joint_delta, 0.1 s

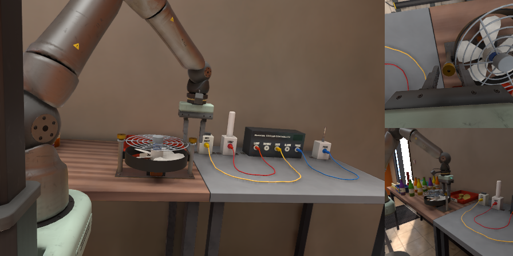R joints 33 29 -16 99 10 53 128, 405 -374 931, 1 0 -100, 4 100 0, 42. Torso joints 475. Base. Camera -460 -207 1130, 97 -18 -18, -17 -98 9

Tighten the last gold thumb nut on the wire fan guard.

R500500501500500500498501 B500500500
